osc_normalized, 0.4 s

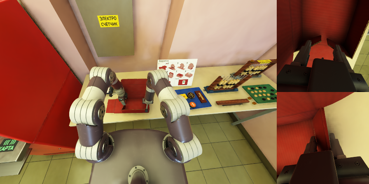R 470 -86 37, 39 -2 -92, 1 -100 3, 36. L 454 131 87, 0 -10 -99, -100 3 -1, 60. Base. Head 0 54. Camera 14 -1 848, 58 0 -81, 0 -100 0

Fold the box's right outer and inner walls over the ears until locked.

[-0.009, -0.041, -0.024, -0.021, 0.012, -0.002, 0.48, 0.000, 0.000, 0.000, 0.000, 0.000, 0.000, -0.28, 0.000, 0.000, 0.000, 0.000, 0.000]
